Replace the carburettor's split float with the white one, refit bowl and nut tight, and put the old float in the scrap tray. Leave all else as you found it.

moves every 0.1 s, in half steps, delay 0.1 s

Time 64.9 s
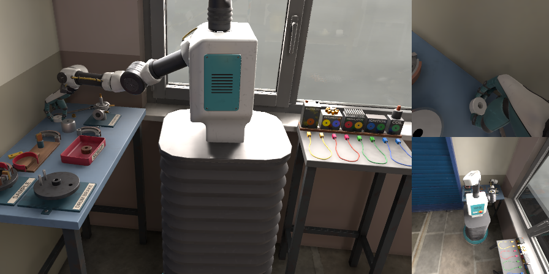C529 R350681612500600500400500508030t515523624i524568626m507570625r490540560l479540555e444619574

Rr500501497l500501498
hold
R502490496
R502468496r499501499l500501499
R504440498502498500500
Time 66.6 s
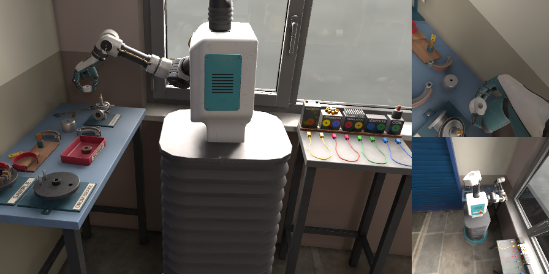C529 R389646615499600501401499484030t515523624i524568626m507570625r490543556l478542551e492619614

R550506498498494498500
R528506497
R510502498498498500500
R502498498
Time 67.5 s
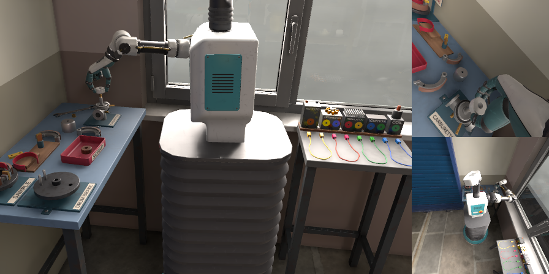C529 R398648615500600500402500480030t515523624i524568626m507570625r490543556l478542551e501604622

R498498498
hold
R498498498
hold
R500496498
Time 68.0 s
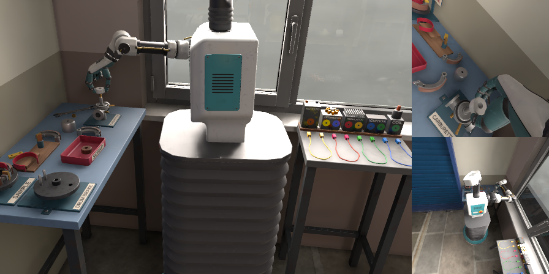C529 R397648615500600500402500480030t515523624i524568626m507570625r490543556l478542551e501606622

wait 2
R502498496
R502504496
R502514496
R502524498
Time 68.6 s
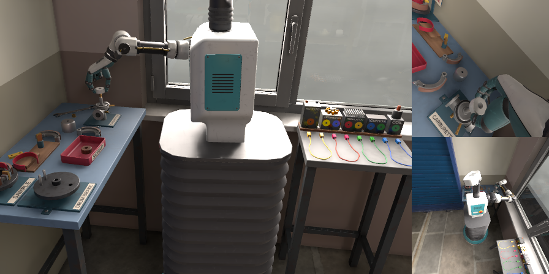C529 R397649615500600500402500480030t515523624i524568626m507570625r490543556l478542551e501607622

R502528498
R500530498
R500528498
R500528498
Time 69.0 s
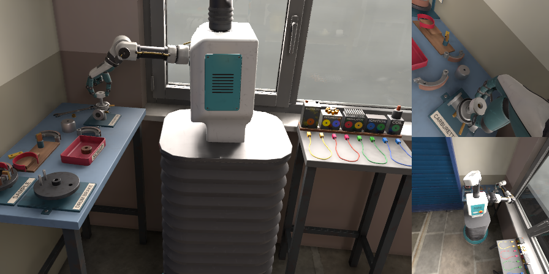C529 R397654615500600500402500480030t515523624i524568626m507570625r490543556l478542551e501611620

R502528498
R502526498
R502520498
R500512498
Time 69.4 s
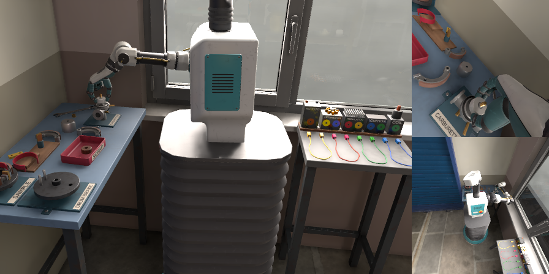C529 R397660615500600500402500480030t515523624i524568626m507570625r490543556l478542551e501617617

hold
hold
Rm499495498
R502496498t501505499i500497499m500497499
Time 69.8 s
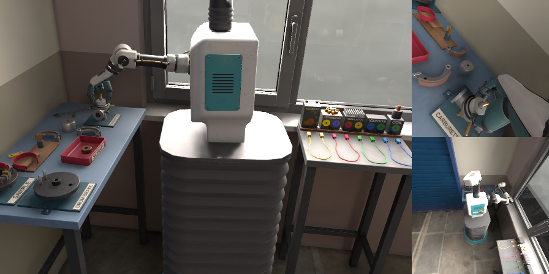C529 R397661615500600500402500480030t515523624i524568626m506570625r490543556l478542551e501618616

Rt500499500i500501500m501500500
R500494498t500498500i500503500m501503500
R500490498t500496500i500504500m500504500
R500474496t500492500i500510500m499508500r500498502l500499502
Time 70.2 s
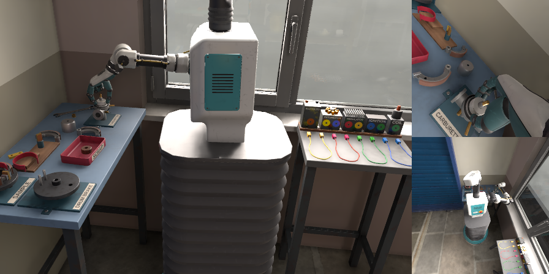C529 R397661615500600500402500480035t515521624i524570626m507572625r490543556l478542551e501618616

R502452496t500495500i500508500m499506500r500499504l500499503
R500430496500498500500i500505500m500503500r500498507l500499503
R494420492500496500500t500496500i500504500m500504500l501498505
R475440479500494500500t500489500i500511500m500511500r500500504l501499503
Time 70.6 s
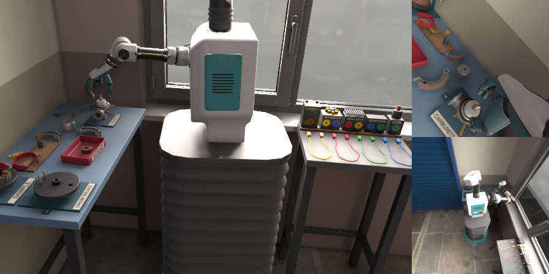C529 R397652615500600500402500479047t515516624i524578626m506578625r490541561l478541554e501612620

R457470463500492500500r500500502l500500503
R440494450500490500500r500500502l500500502
R426496440500486500500t500497500
R418502432500484500500
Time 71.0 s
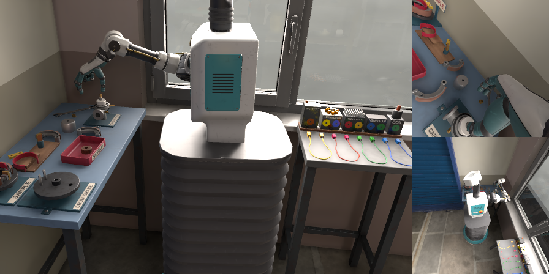C529 R387647607500600500404500473069t515505624i524589626m506589625r490541565l478540558e485625608

R420522432502484500500r500499501l501500501
R428548438502484500500
R438564446502484500500
R447568454500486500500l500499501
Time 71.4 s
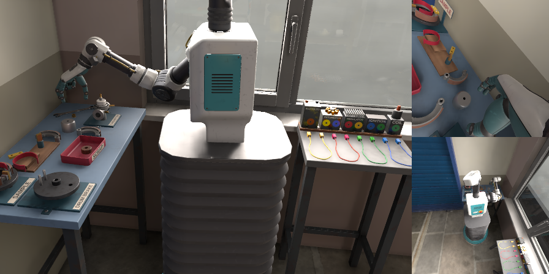C529 R373655596501600500407500463070t515504624i524589626m506589625r490540566l479540559e466634588

R465560469500488502500
R486548484500492502500
R498526496502496502500
hold
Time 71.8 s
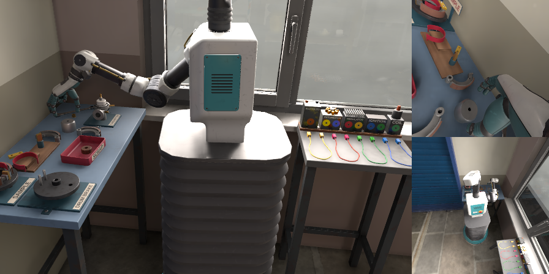C529 R368665592500600500410500457070t515504624i524589626m506589625r490540566l478539560e462635582

R502498498
hold
hold
R502512498
R502530498
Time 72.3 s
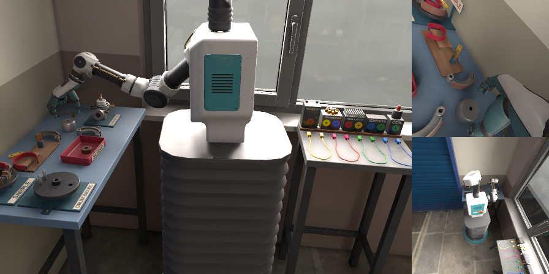C529 R368665592500600500410500457070t515504624i524589626m506589625r490540566l478539560e462635581

R502544498
R502544500
R502536500
R502526498
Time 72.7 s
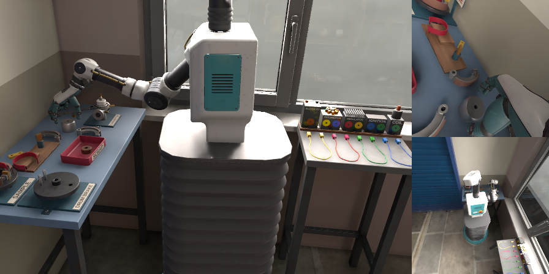C529 R368672592500600500410500457070t515504624i524589626m506589625r490540566l478539560e463637580

R502512496
hold
R502498498
Rt500505500i500497500m500495500
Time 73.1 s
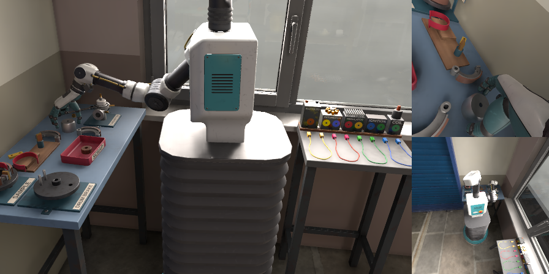C529 R368676592500600500410500457070t515504624i524589626m506589625r490540566l478539560e464638579

hold
Ri500496500m500495500
Rt500504500i500496500m500495500
Rt500504500i500496500m500495500
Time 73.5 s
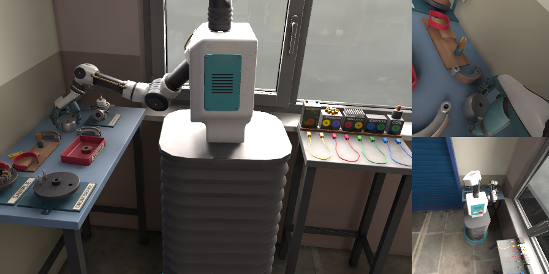C529 R368677592500600500410500457061t515509624i524585626m506584625r490540566l478539560e464638579

Rt500504500i500496500m500495500
Rt500504500i500495500m500495500
Rt500499500i500495500m500499500
Ri500495500
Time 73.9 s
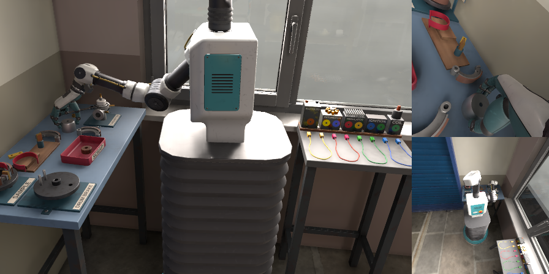C529 R368676592500600500410500457052t515511625i524579626m506579626r490540566l478539560e464638579

Rt500500499i500499500m500499500
Rt500507499i499498499m500496499l501500499
Rt501514499i499496499m500494499r500500497l501500497
Rt501516499i499494499m500493498
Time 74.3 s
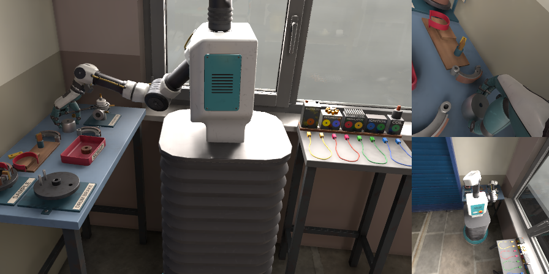C529 R368677592500600500410500457051t515512624i524578625m506578625r490540565l479539559e464638579

R502496498500498500500i500493499r500500497l501500497
Rt501515498i499492499m500491498r500500497l501500497
hold
Ri499492499r500500497l500500498
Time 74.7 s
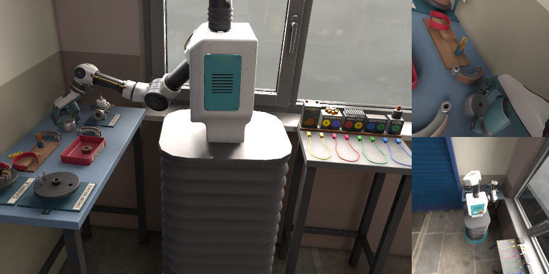C529 R368677592500600500410500456049t515513624i524578625m506577625r490540561l479539555e463637579

R502496498500502500500r500500497l500500498
hold
hold
Rt500515498r500501498l500501499
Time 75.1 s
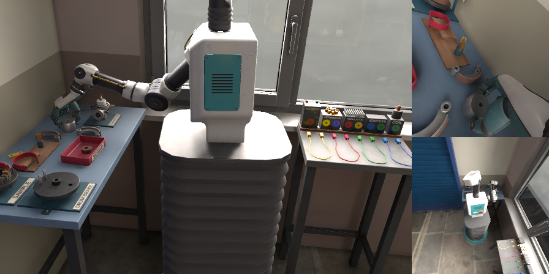C529 R368677592500600500410500457049t515513624i524578625m506577625r490540558l479539553e463637579

hold
R502484498
R502464498r499501499l500501499
R502434500
R502406498500504500500
R510392506500506500500r500502499l500501499
